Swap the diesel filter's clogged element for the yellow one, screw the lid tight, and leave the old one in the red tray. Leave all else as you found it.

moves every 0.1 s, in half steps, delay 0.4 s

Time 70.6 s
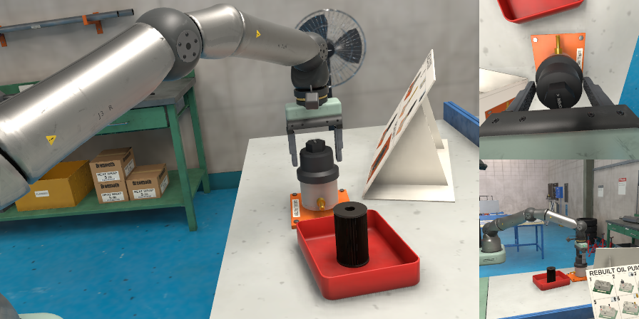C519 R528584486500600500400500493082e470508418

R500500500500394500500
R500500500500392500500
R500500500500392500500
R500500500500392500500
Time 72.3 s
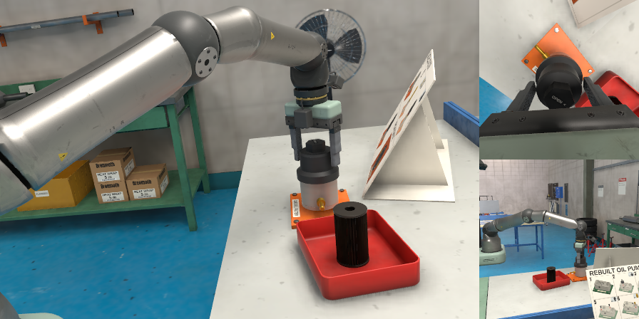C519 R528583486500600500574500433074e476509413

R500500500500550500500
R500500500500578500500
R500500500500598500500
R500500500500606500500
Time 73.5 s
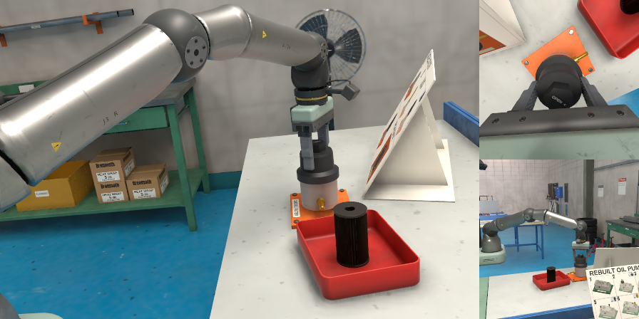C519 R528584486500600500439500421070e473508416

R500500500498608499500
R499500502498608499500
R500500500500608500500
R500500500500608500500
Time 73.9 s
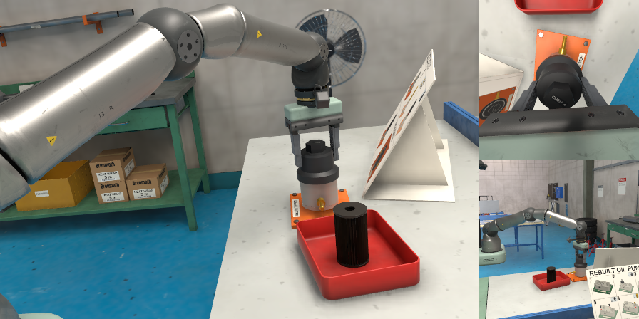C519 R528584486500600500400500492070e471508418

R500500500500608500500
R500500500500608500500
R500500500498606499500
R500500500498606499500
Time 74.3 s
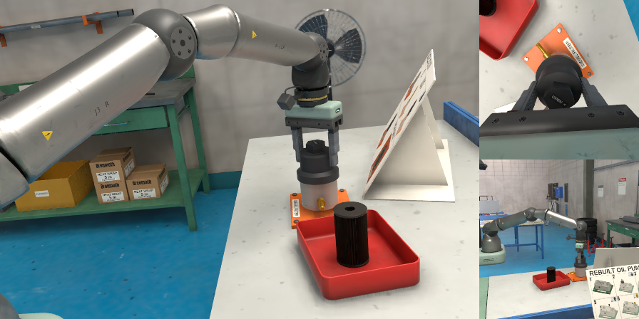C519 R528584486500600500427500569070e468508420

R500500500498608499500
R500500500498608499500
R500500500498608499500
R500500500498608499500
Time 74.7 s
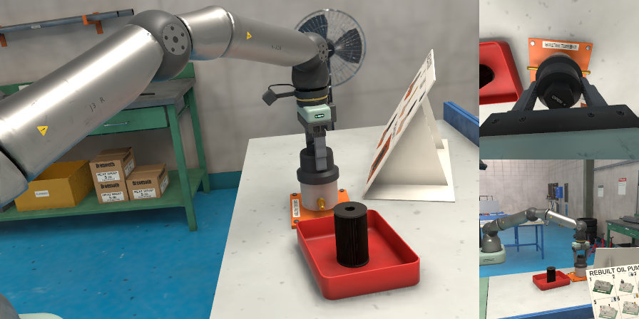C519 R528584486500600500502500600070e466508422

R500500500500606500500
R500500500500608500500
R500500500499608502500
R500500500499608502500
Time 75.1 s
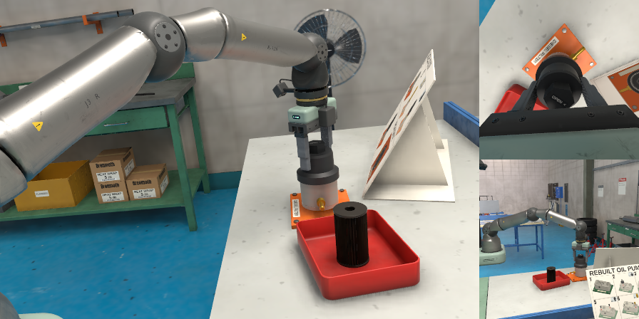C519 R528584486500600500575500566070e464508424

R500500500500606500500
R500500500500592500500
R500500500500574500500
R500500500500544500500
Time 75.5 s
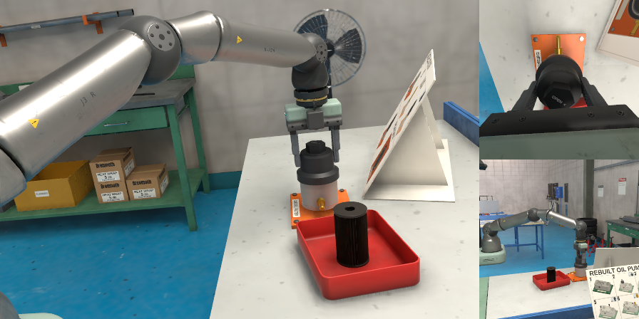C519 R528584486500600500599500488070e462509426

hold
R500498500500502500500
hold
R500498500500500500512
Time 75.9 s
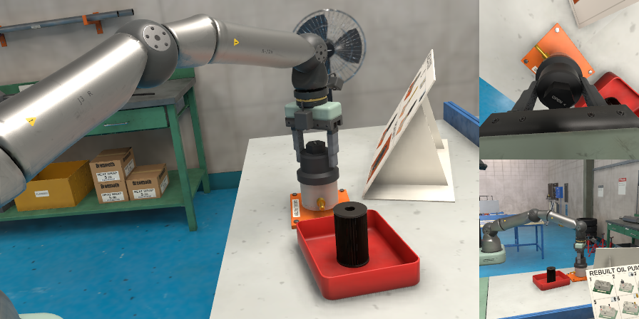C519 R528584486500600500573500431070e460510427

hold
hold
hold
R500502500500498500500
R500502500500478500500
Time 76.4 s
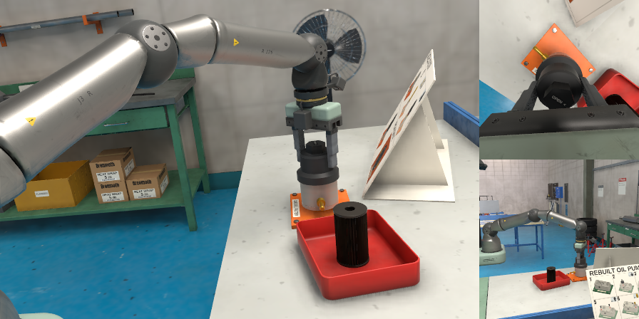C519 R528584486500600500571500429072e460511427

R500502500499450502500
R500500500499424502500
R500500500500404500500
R500500500500394500500
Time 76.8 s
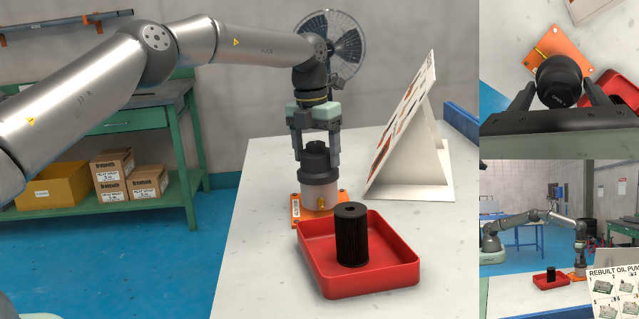C519 R528584486501600500573500431082e460511427

R500500500500392500500
R501500498502392501500
R501498498500394500500
R500498500500394500500
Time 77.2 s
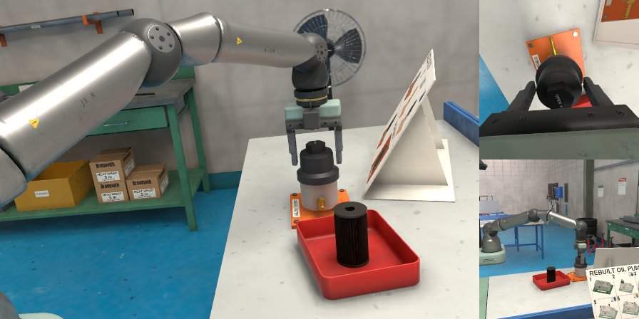C519 R528584486500600500599500488082e462510426

R499500502500392500500
R501500498500392500500
R500500500500392500500
R500500500500392500500
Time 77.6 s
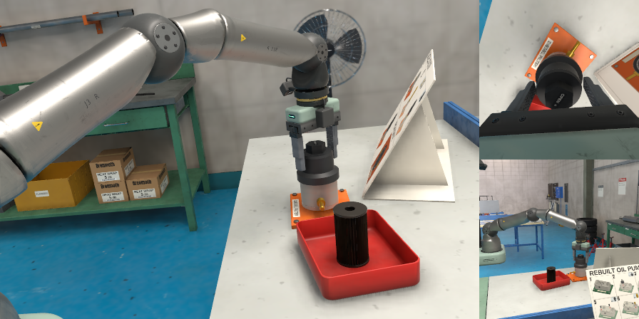C519 R528584486500600500576500565082e463509424

R500500500500394500500
R500500500500392500500
R502500501500392500500
R500500500500394500500
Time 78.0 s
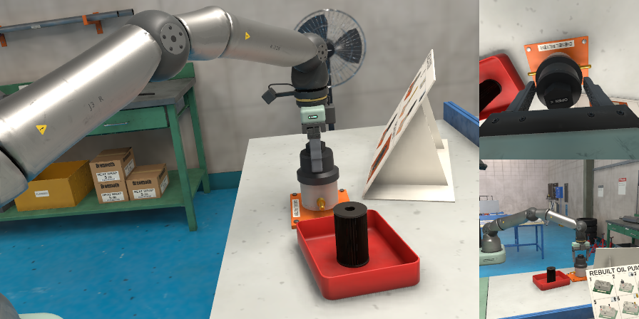C519 R528584486500600500503500600082e465508422

R500500500500392500500
R500500500500392500500
R500500500500392500500
R500500500500392500500
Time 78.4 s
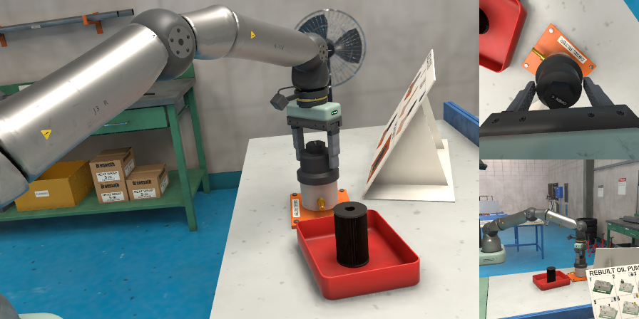C519 R528584486500600500428500569082e468508420

R500500500500392500500
R500500500500394500500
R500500500500394500500
R500502500500392500500
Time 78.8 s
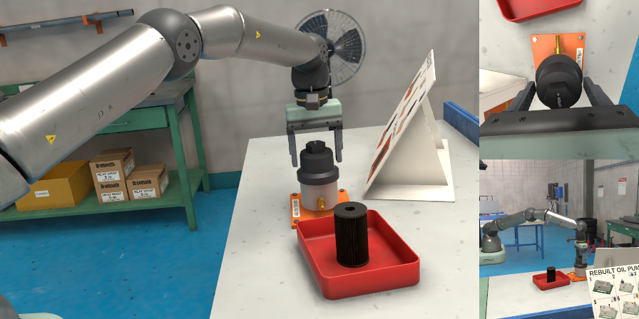C519 R528584486500600500400500493082e470508418

R500502500500392500500
R501500498500394500500
R500500500501392498500
R500500500501392498500
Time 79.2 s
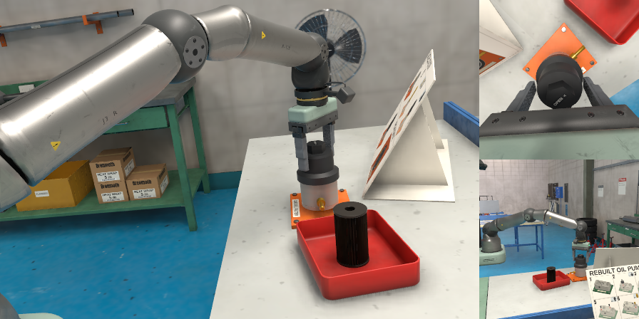C519 R528584486500600500438500421082e472508416

R500500500500394500500
R500500500500408500500
R500500500500426500500
R500498500500456500500
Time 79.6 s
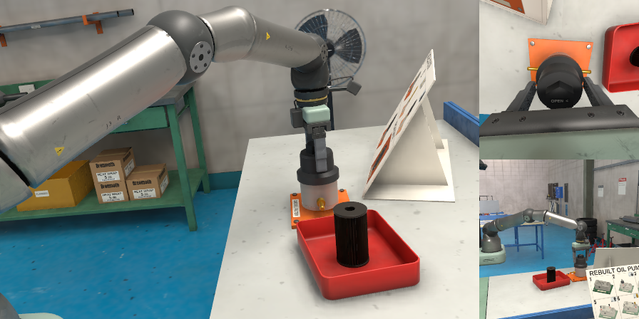C519 R528584486500600500517500401082e474509415

hold
R500500500500498500500
hold
R500500500500500500460
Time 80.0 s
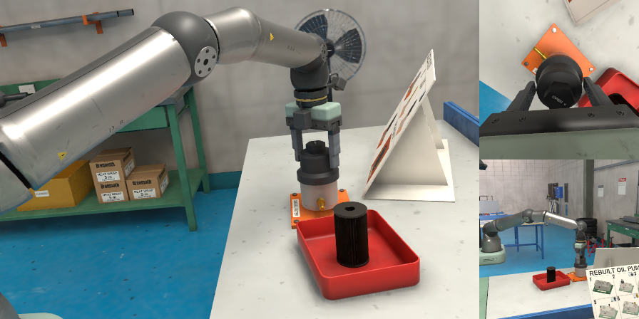C519 R528584486500600500572500431082e476509413

R500500500500500500460
R500500500500500500490
R500500500500500500490
R500500500500502500490
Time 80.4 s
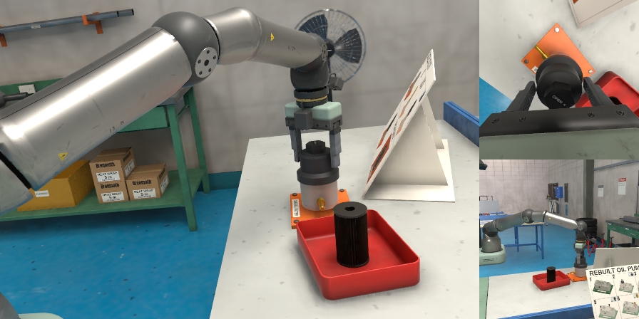C519 R528584486500600500574500433080e476510413

R500500500500522500500
R500500500500548500500
R500500500500572500500
R500500500500590500500
R500500500500598500500
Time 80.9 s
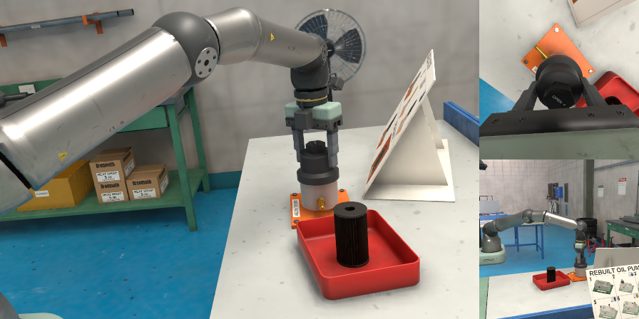C519 R528584486500600500573500431070e476510413

R500500500500602500500
R500500500500602500500
R500500500500600500500
R499500502500600500500
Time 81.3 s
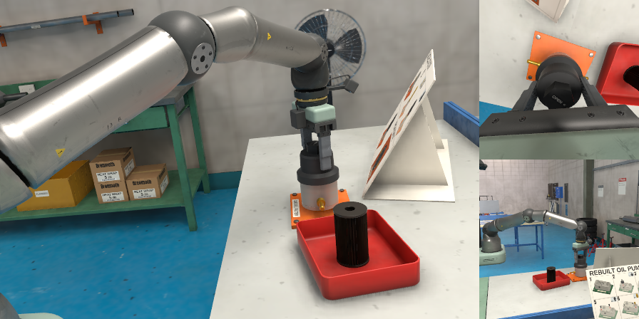C519 R528584486500600500521500402070e475509414

R499500502500602500500
R500500500500602500500
R500500500500600500500
R500500500500600500500
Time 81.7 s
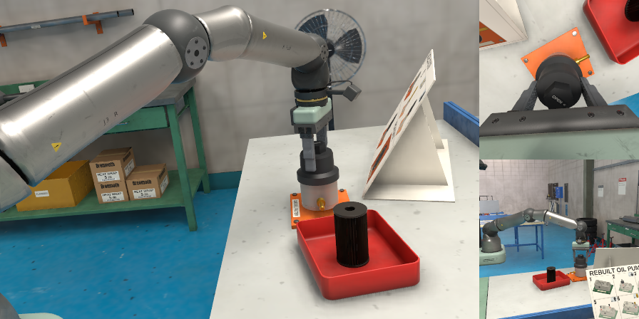C519 R528584486500600500446500416070e473508416

R499500502498602499500
R499500502498602499500
R500500500500600500500
R500500500500600500500
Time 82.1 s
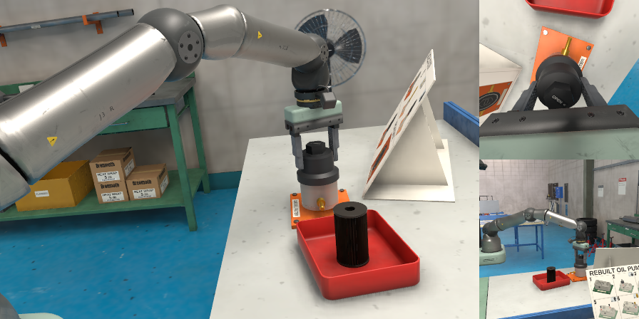C519 R528584486500600500402500478070e471508418

R500500500500602500500
R500500500500602500500
R500500500500600500500
R500500500500600500500
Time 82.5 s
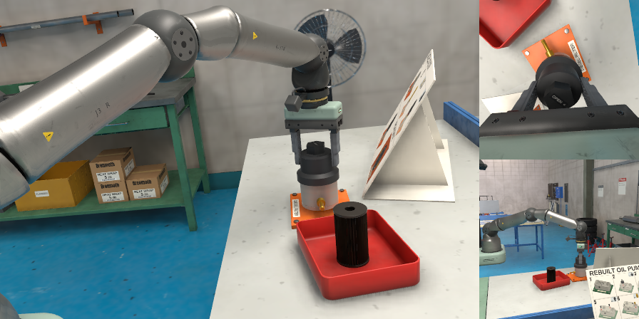C519 R528584486500600500415500553070e469508420

R500500500500602500500
R500500500498602499500
R500500500498600499500
R500500500498600499500
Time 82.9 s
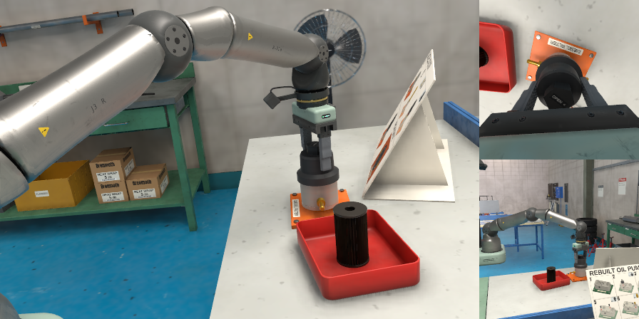C519 R528585486500600500478500597070e467508421

R500500500498602499500
R500500500500602500500
R500500500500600500500
R500500500500600500500
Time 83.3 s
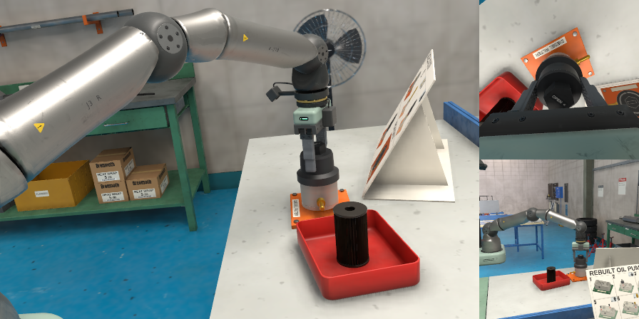C519 R528585486500600501553500585070e464508423

R500500500499600502500
R500500500499588502500
R500500500500570500500
R500500500500556500500
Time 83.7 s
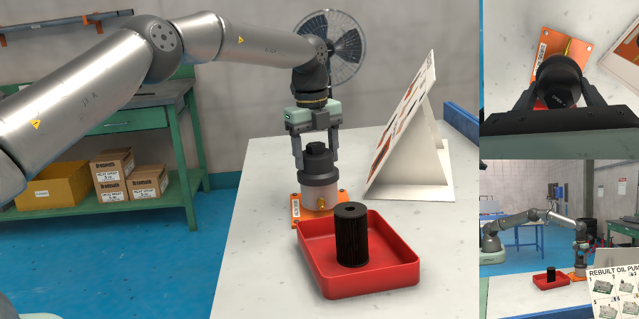C519 R528585486500600500597500523070e462509425

R500500500500546500500
R500500500500538500500
R500500500500532500500
R500500500500528500500
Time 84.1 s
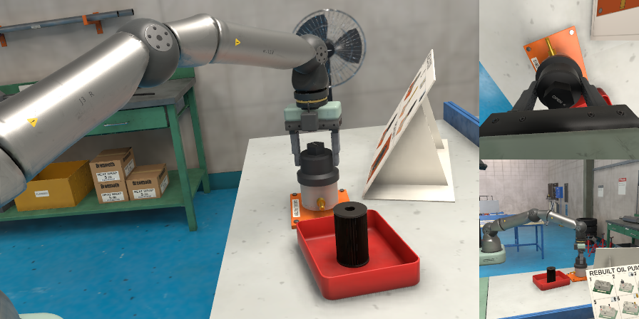C519 R528585486500600500593500462070e461510427

R500500500500524500500
R500500500500500500500
hold
hold
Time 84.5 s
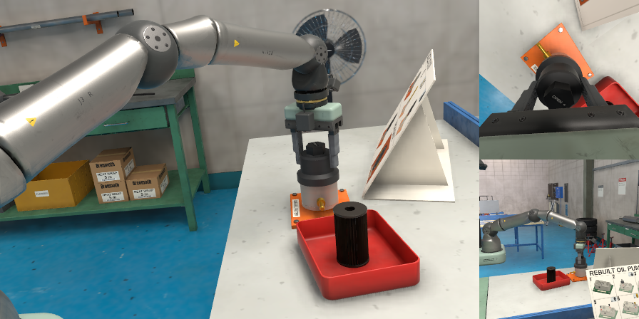C519 R528585486500600500580500439070e460511427

hold
hold
R500500500500498500530
hold
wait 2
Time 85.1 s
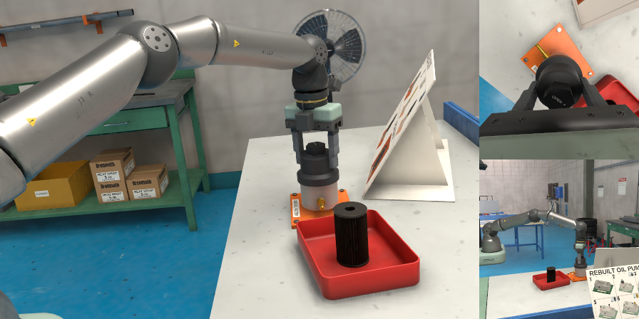C519 R528585486500600500578500438070e460511427

hold
R500488500
R500470500
R500446500
R500424500
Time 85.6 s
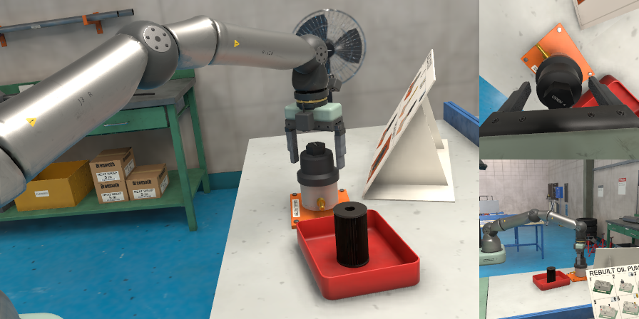C519 R528585486500600500579500439100e460511427

R494412493
R488414483
R484428482
R485448485
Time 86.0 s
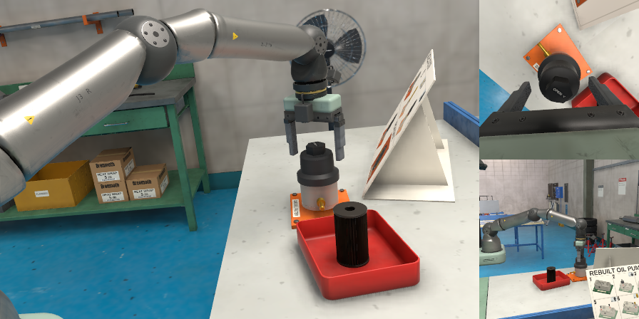C519 R528578486500600500579500439100e460509427

R490470489
hold
hold
hold
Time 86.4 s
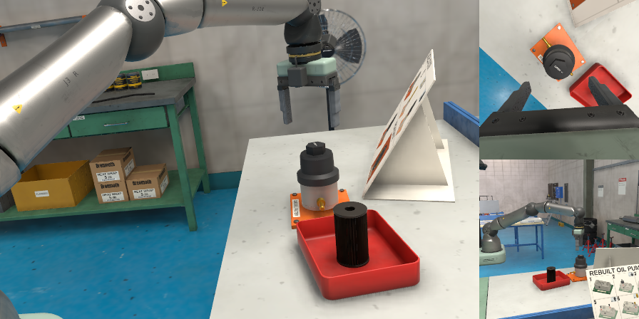C519 R526560483501600500579500439100e457499424

hold
hold
hold
hold
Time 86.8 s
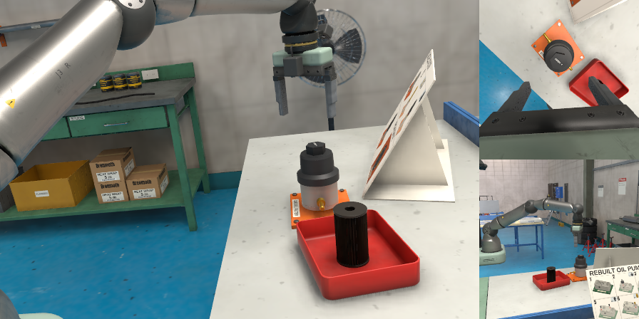C519 R524556482500600500579500439100e455495423

hold
hold
hold
hold
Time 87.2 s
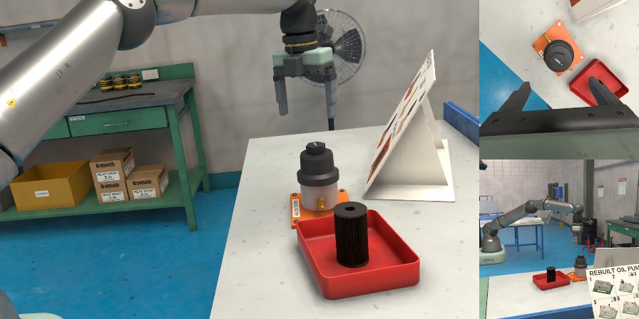C519 R524556482500600500579500439100e455495423

hold
hold
hold
hold
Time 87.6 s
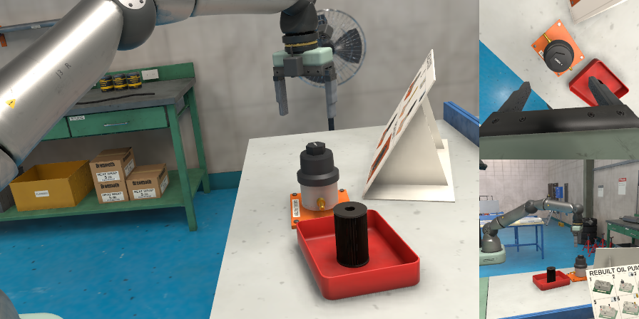C519 R524556482500600500579500439100e455495423

done
